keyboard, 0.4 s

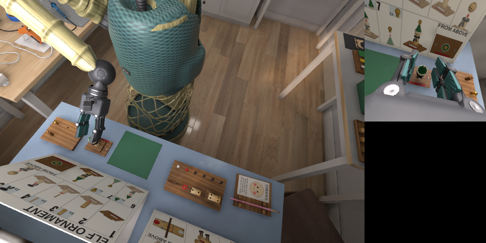R -294 614 245, -26 64 -73, -94 1 34, 44. Base. Camera 734, 8 89 45, 100 -8 0

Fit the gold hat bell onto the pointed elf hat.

> a47 r3 w38 i2 e3 l1 x7
